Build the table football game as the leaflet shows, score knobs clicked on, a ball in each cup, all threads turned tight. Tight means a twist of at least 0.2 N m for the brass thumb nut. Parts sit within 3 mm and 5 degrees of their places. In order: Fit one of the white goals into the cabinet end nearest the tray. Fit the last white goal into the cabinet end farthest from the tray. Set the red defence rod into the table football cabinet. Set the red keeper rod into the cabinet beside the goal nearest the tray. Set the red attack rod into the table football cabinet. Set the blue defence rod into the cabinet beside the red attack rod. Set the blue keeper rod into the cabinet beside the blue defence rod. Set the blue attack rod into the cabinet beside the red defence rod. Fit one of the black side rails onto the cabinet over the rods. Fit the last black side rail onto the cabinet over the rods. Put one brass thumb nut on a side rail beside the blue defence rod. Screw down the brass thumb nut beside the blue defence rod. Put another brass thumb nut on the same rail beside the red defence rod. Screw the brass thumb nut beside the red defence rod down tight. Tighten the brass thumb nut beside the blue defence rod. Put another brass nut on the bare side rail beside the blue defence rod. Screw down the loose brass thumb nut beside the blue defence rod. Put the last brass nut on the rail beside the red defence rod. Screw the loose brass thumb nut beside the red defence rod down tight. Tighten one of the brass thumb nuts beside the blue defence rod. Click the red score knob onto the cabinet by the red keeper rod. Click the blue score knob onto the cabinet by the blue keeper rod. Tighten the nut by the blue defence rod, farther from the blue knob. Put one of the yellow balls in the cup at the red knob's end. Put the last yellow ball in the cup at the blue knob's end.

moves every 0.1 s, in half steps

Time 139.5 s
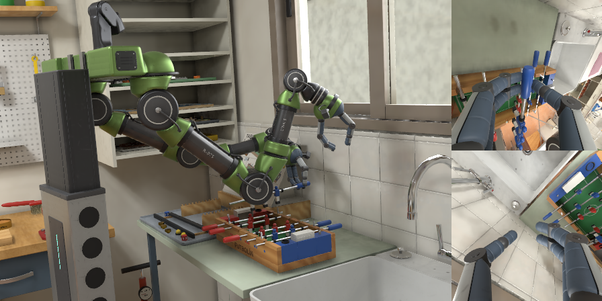C507 R585553638527596506407525526030t500476645i512523646m488523646e517580632 L564596702521585451540447425011t500514644i512486645m488485646e460564724

R496552501e498552501 L494550500e504546502
R497550500e500550503 L496548501e504544502
R497548500e501550502 L496548501e504544502
R497544500e504548502 L496544501e504544502
R496538501e508544503 L497538500e504544502
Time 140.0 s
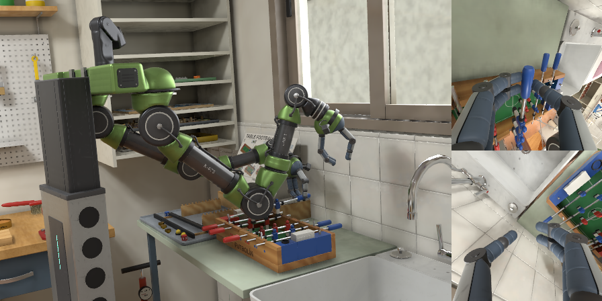C507 R585564638527596506407525526030t500476645i512523646m488523646e517592632 L564607702521585451540447425011t500514644i512486645m488485646e460576724

R496528501e508534503 L497528500e504534502
R496516501 L497516500
hold
L494500500
hold
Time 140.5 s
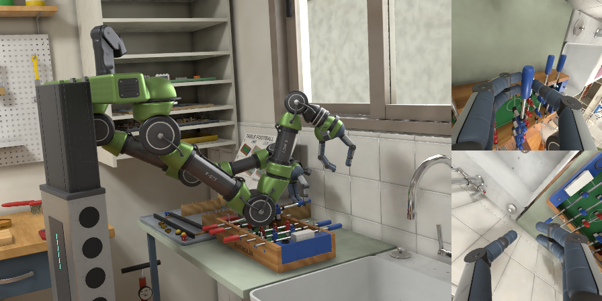C507 R585568638527596506407525526030t500476645i512523646m488523646e518596632 L564611702521585451540447425011t500514644i512486645m488485646e460581724

hold
hold
hold
hold
L497506503
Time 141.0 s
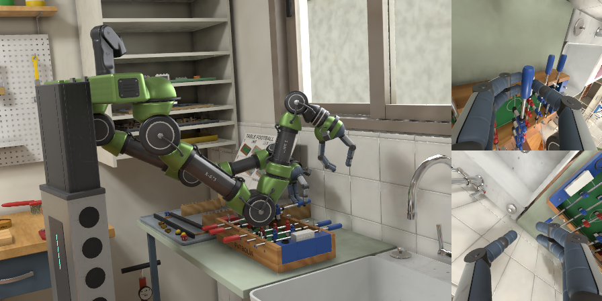C507 R585568638527596506407525526030t500476645i512523646m488523646e518596632 L564611702521585451540447425011t500514644i512486645m488485646e460581724

L498516501
L498528501499500498500
L498534501
L497532503
L497524503
